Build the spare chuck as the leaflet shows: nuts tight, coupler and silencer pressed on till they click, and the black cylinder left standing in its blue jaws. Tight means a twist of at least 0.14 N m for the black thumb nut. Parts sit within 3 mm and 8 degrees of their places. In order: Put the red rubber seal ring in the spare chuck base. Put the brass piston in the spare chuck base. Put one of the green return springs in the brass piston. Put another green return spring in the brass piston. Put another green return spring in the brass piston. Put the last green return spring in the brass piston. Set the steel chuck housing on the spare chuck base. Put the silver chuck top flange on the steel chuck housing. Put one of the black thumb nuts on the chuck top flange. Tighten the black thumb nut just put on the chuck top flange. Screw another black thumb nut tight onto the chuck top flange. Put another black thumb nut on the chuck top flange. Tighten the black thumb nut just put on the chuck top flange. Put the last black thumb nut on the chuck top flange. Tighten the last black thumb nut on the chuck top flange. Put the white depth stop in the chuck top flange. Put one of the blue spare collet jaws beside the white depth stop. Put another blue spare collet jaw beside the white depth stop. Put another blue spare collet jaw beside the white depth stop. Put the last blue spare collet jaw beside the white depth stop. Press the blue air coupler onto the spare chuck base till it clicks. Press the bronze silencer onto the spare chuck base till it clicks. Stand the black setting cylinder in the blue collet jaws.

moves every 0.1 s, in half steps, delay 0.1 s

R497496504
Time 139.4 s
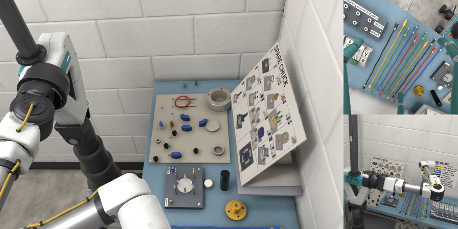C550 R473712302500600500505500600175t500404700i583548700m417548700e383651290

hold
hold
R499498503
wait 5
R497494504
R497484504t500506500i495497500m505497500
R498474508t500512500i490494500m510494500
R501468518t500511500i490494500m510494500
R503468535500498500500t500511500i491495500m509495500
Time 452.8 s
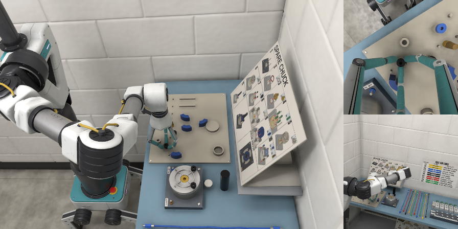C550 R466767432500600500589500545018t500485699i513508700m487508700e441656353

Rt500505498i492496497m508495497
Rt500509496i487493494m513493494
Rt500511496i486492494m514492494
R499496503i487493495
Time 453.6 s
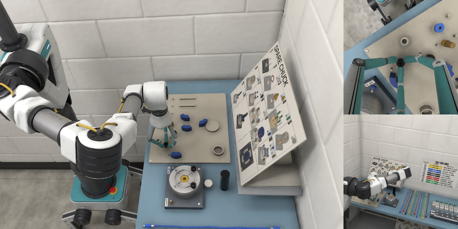C550 R467764432500600500589500546015t500486699i511507699m488507699e440655353

R500422488500452500500
R502424483500440500500
R501432481500432500500
R503442476498428501500
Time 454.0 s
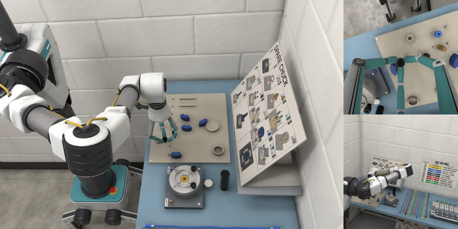C550 R467752430501600500573499568015t500486699i511507699m488507699e437647350

R504452470498428501500e470476473
R505460463498428501500e468484470
R508468459498428501500e466490466
R507474458498428501500e466496466
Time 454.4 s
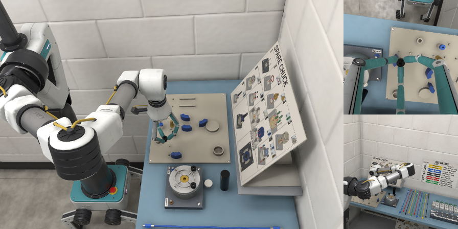C550 R468744424500600500539500592015t500486699i511507699m488507699e432642346

R507482455498428501500e467500468
R507486455498428501500e466504466
R507490455500428500500e468506470
R507492455500428500500e469508472
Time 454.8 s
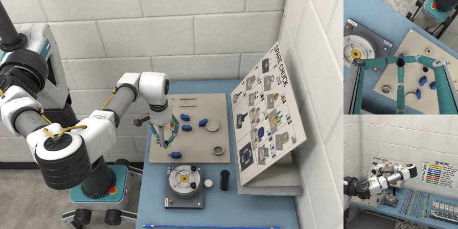C550 R469741416500600500498500600015t500486699i511507699m488507699e426642341

R507494455500426500500e466506471
R507496455497426499500t500509497i488492495
R507496455497428499500
R508496457499428498500
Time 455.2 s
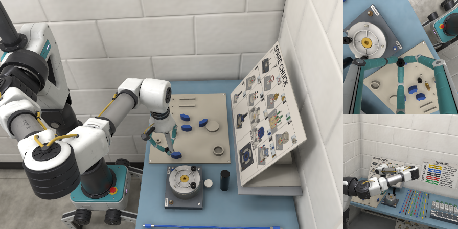C550 R471741408500600500456500590015t500486699i512507699m488507699e421643336

R507498455500428500500
R506498453500428500500
R507498451498428501500e469508476
R509496450497428499500e471506480
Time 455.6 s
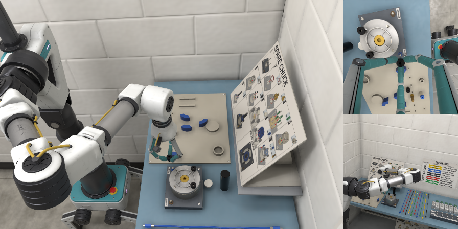C550 R473741400500600500424500564015t500486699i512507699m488507699e416645332

R510496447499426498500e468510479
R511498444500428500500e464510476
R511498441500430500500
R510498442498436501500
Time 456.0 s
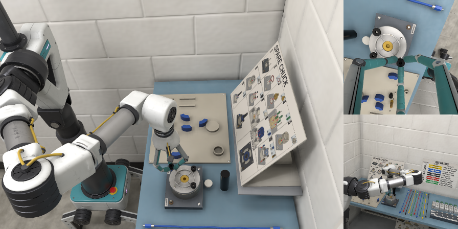C550 R475740390500600500404500527015t500486699i512507699m488507699e411646328

R508504448497444499500
R506512456499456498500
R504522470499472498500
R502526483500484500500m513491494
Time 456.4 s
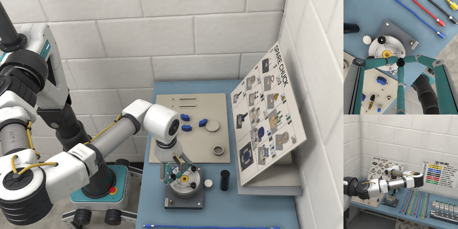C550 R476742381500600500400500496015t500486699i512507699m488507699e406649326

R499522494
hold
hold
hold
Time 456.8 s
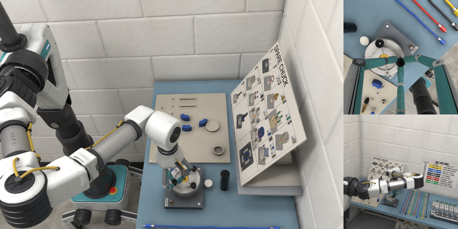C550 R477746380500600500400500491015t500486699i512506699m488507699e406651325

R499496503
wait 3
R499496503
hold
hold
R497498504
R495498503499500498500
R495502503
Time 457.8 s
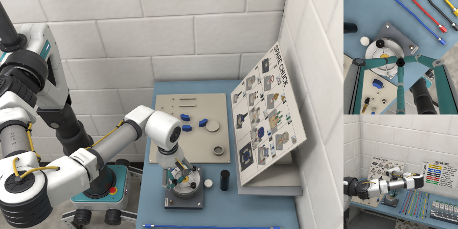C550 R477745380500600500400500492015t500486699i512506699m488507699e406651325

R495504503
R496508502m512491495
R497510504
R497510504
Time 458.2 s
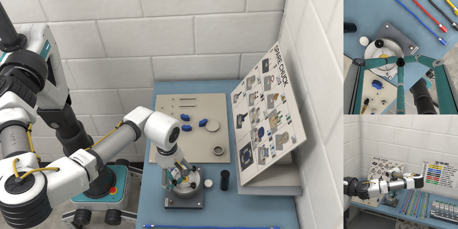C550 R476747380501600500400501492015t500486699i512506699m488506699e406651325

R497510504
R498510501
R498512501
R499494503
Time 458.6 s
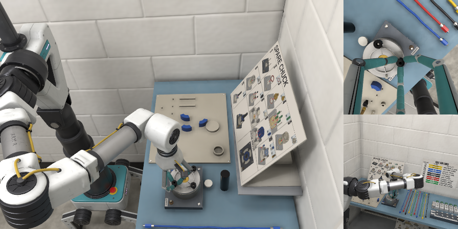C550 R476749380501600500400501492015t500486699i512506699m488506699e406652325

hold
hold
hold
hold
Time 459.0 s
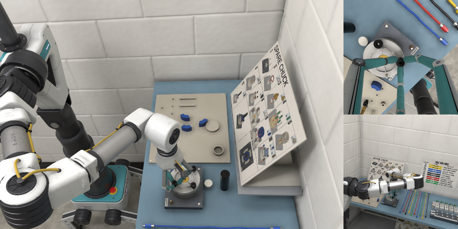C550 R476748380501600500400501492015t500486699i512506699m488506699e406652325

hold
hold
R499494503
hold
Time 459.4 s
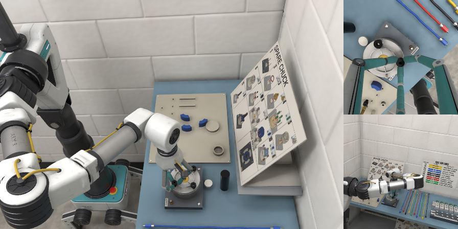C550 R476748380501600500400501492015t500486699i512506699m488506699e406652325

R498492501503500501500
R497496499505500502500
R496500497
R497504499
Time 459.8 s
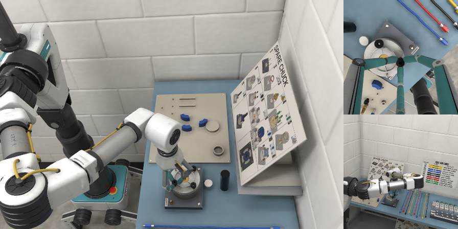C550 R477747380500600502400500492015t500485699i511506699m488506699e406652325

R496508502501500502500
R499508503
R499508503
R499506503
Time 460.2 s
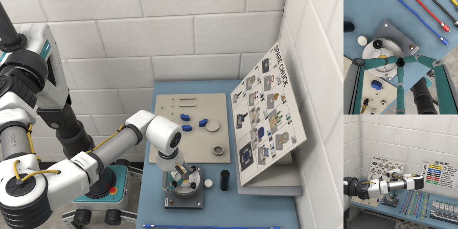C550 R476749380499600502400500492015t500485699i511506699m488506699e406652325

R497504504
hold
hold
hold
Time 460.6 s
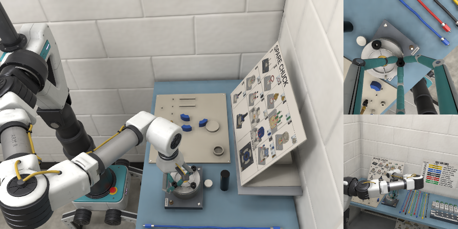C550 R476750379499600502400500492015t500486699i511507699m488506699e406653325

R499496503497514499500t500512496i486491494m516491493
R499496503495532498500t500513495i484489493m518490492
R499498503496568500500t500514495m518489492
R499498503497600499500i483490493e500500500
R498498501500622500500m517487492
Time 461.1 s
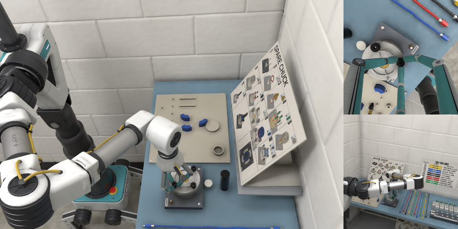C550 R476750380500600501400500508014t500486698i512506699m489508699e406653325

R498496501500632500500
R498498501500634500500e497498499
R498498501500636500500t500513496i481491492
R498498501500634500500
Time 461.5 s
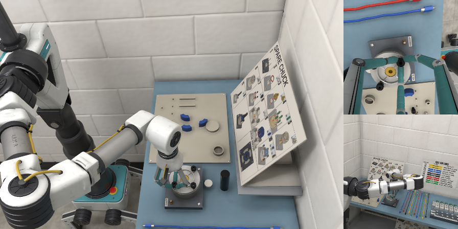C550 R476750380500600501431500572014t500487698i512506699m488507699e406653325

R498498501500634500500
R498498501500634500500e496504497
R498498501500636500500
R498498501500636500500e501496502
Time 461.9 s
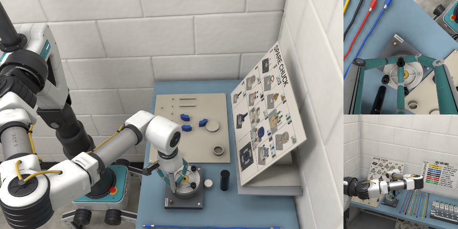C550 R476750380500600501502499600014t500487698i512506699m488507699e406653325

R498498501500636500500
R498498501500634500500
R499498503500634500500
R498498501500634500500e496504497
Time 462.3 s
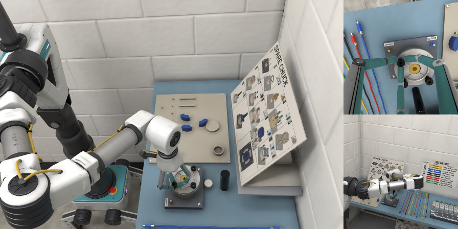C550 R476750379500600500572500569014t500487698i512506699m488507699e406653325

R498498501500636500500i480492493
R498498501500636500500e497498499
R498498501500636500500
R498498501500634500500
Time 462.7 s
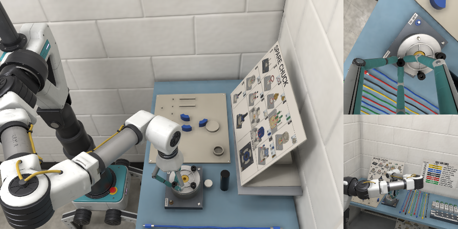C550 R476750379500600500600500497014t500486698i512506699m488506699e406653325

R499498503500634500500e496502497
R498498501500634500500
R498498501500636500500e497498499
R498498501500636500500
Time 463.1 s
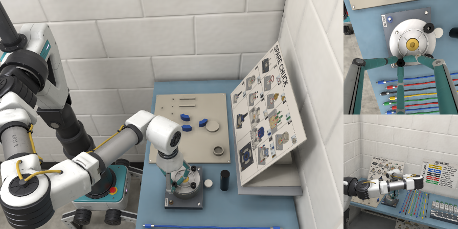C550 R476750380500600500569500428014t500486698i512506699m488506699e406653325

R498498501500636500500
R498498501500634500500e496504497
R496498502500628500500
R497498504500592500500
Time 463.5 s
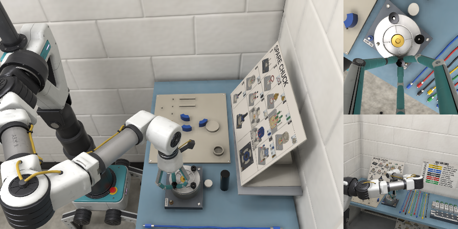C550 R476750379500600501497500400014t500486699i512506699m488506699e406654325

hold
hold
Ri481492492m518490492
hold
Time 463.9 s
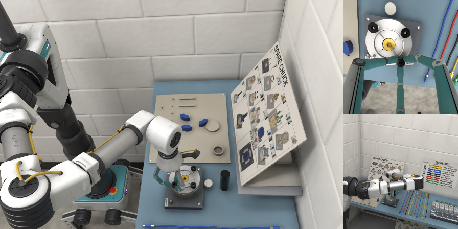C550 R476750380500600501458501409014t500486699i512506699m488506699e406654325

hold
hold
hold
hold
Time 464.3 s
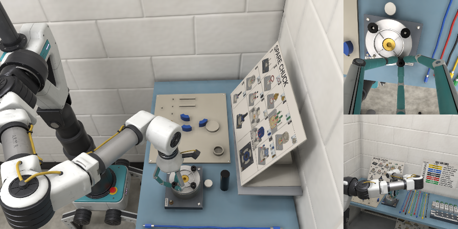C550 R476750380500600501459501409014t500486698i511507699m488507699e406654325

R496500502
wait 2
R496498502500496500500t500507498i490496497m509494497
R496498502500484500500t500501500i500500501m500500501
R496498502500444500500t500499500i501500500m499501500e497494499
R496500502499402498500t500498500i501501500m499501500
R497498504499372498500i501501499m499501499
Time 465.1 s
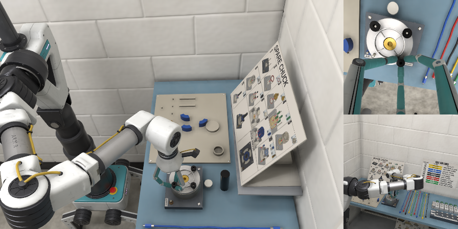C550 R476750380500600501468501405018t500485699i513508700m487508699e406654325

R497498504499362498500
R499496503500358500500e500502500
R499496503500356500500i500499500
R499496503500356500500e501492502
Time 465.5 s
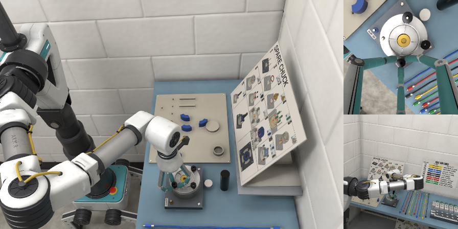C550 R476751380500600500543500409020t500484699i514509699m486509699e406654325

R498498501500356500500
R498498501499358498500m499500500
R498498501499358498500
R497498504500356500500e496502497
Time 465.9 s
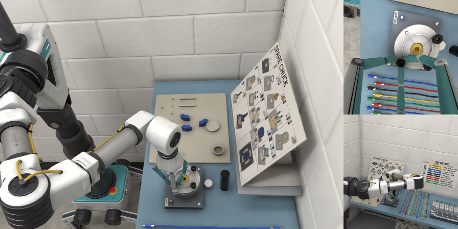C550 R476751380500600501596500471020t500484699i514508699m486509699e406653325

R497496504498356501500
R499496503498356501500e500494500
R498496501500356500500i501501500
R498498501500356500500t500499500
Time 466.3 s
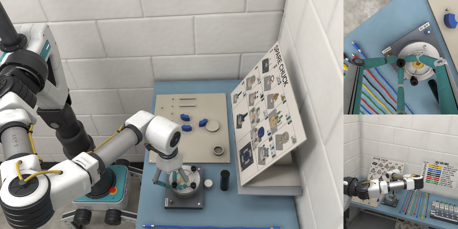C550 R476750380500600500586500552021t500484699i514508699m485509699e406653325

R496498502500356500500t500498500m499501500e497498499
R497498504499358498500m499501501
R497496504499358498500t500499501i501500500
R499496503500356500500e496500497
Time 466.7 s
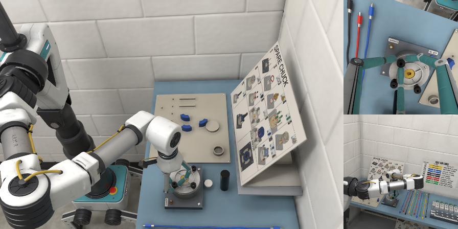C550 R476751379500600500519500598023t500482699i515509699m485509699e406653325

R498496501500356500500
R499498503500356500500
R499498503499356498500e497498499
R496498502499356498500
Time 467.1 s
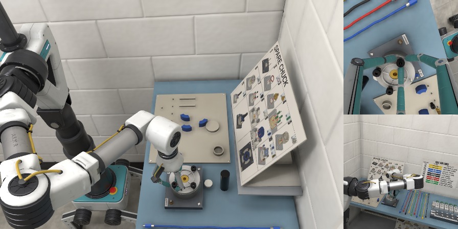C550 R476750380500600501440499580024t500481700i516509699m484510700e406653325

R496496502499356498500
R497496504500358500500
R499496503500358500500e496500497
R499498503500356500500
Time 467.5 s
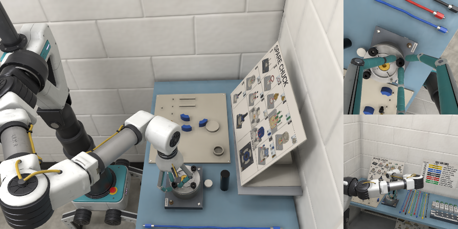C550 R476750380500600500402500519024t500481700i516509699m484510700e406653325

R498498501500364500500
R496498502499402498500e497500499
hold
R497496504500482500500
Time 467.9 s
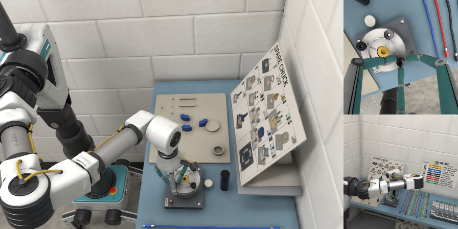C550 R476750380500600500422500437024t500481700i516509699m484510700e406653325

R499496503500496500500
hold
hold
Rt500506500i496498500m504497500
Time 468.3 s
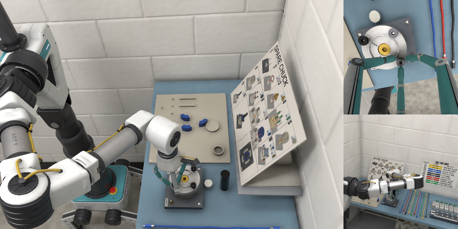C550 R476750380500600500427500431024t500481700i516509699m484510700e406652325

R499498503500502500500
R499498503500506500500t500506500i496498500m504497500
R498498501500516500500t500500499i496498500m500499500
R498498501500538500500t500506498i495497498m506496498
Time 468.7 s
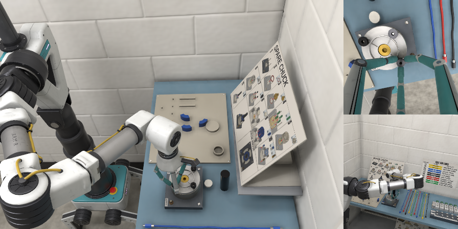C550 R476750380500600500426500433017t500486700i513508700m487508700e407652325

R498498501500562500500t500512496i488493495m513492495
R499498503500592500500t500518494i482490492m520488491e496504497
R496498502500616500500i481490492
R496496502500630500500e497498499
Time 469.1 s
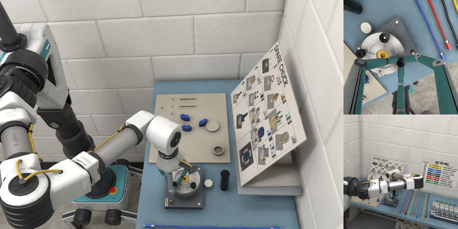C550 R476750380500600501406500465014t500487699i512506699m488508699e406653325

R496496502500636500500
R496496502498636501500i481491492
R496496502500636500500e497500499
R496496502500636500500
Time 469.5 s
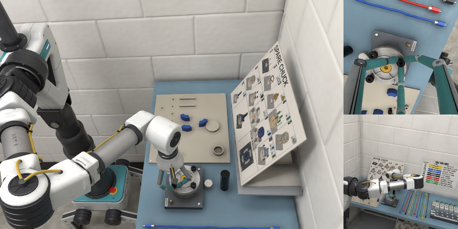C550 R476750380500600500409500542014t500487699i512506699m488508699e406653325

R496496502500638500500
R496496502500638500500
R497496504500638500500e500500500
R497496504500636500500
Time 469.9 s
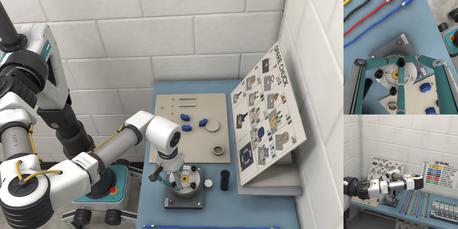C550 R476750379500600500466500594014t500487699i512507699m488508699e406653325

R497496504500636500500
R499496503500636500500e496502497
R499496503500636500500
R499496503500638500500t500515495i480491492m519487492e496500497
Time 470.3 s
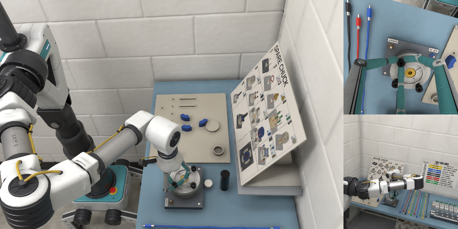C550 R476750379500600500543500590014t500487699i512507699m488508699e406653325

R499496503500638500500
R498496501500638500500e497496499
R498496501500636500500
R498496501500636500500
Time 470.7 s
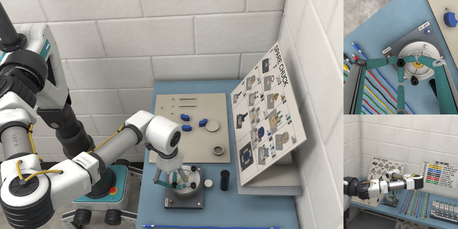C550 R476750380500600500595500532014t500487699i512507699m488507699e407653325

R498496501500636500500
R498496501500638500500e493504495
R498496501500638500500
R498496501500638500500e497498499
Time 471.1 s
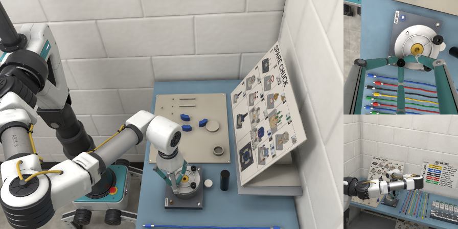C550 R476750380500600500589501454014t500487699i512507699m489507699e406654325

R498496501499636498500
R498496501499636498500
R498496501499636498500e497500499
R498496501500638500500i480492492
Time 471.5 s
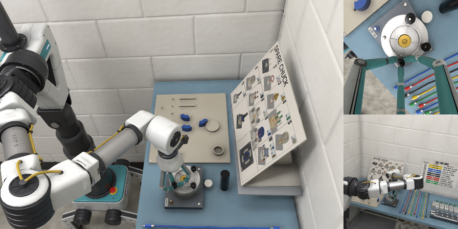C550 R476751380500600500530500405014t500487699i512507699m488507699e406654325

R498496501500630500500
R498496501500592500500
R498496501500550500500
hold
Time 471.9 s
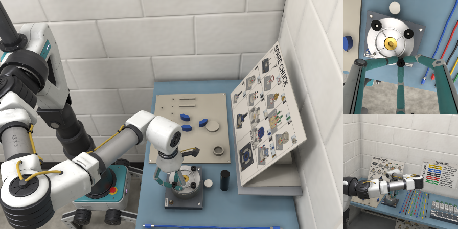C550 R476751380500600500464500407014t500487700i512507699m488507699e406654325

hold
hold
hold
R496496500500494500500t500508497i490496496m510494496
R496496500500482500500t500501500i500500501m500500501
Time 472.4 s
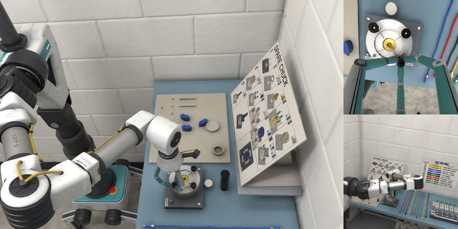C550 R476751380500600501460500408014t500487699i512507699m488507700e406654325

R496496500500440500500t500499500i501500500m499500500e497496499
R496496502499396498500t500499500i501501500m499501500
R496496502499362498500t500499499i502501499m499501499
R496498502499350498500t500499500i502501500m498502500e497500499
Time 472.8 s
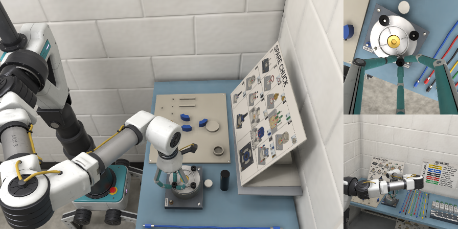C550 R476750379500600500497500400019t500484700i513508699m486508700e406653325

R496498502500346500500t500498500i502501500m498502500
R499496503500346500500
R497496504498346501500e500498500
R497498504500346500500
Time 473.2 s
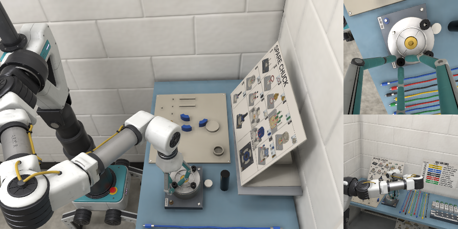C550 R476750379500600501576500435024t500482700i515509699m484510700e406653325

R497498504500346500500
R497498504500346500500e496502497
R498498501499346498500
R499496503499346498500e497494499
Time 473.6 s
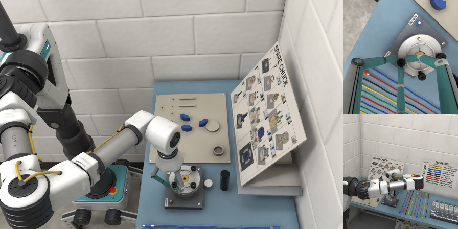C550 R476750379500600501598500518024t500482700i516509699m484510700e406654325

R499496503500346500500
R499496503498346501500
R499496503500346500500e500502500
R496498502499346498500
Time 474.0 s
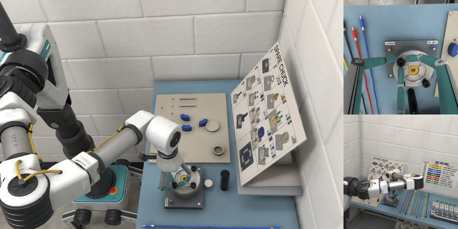C550 R476750379500600501556500583024t500482700i516509699m484510700e406653325

R496498502499346498500i501500500e497500499
R496498502499346498500
R499496503500346500500e501494502
R499496503500346500500
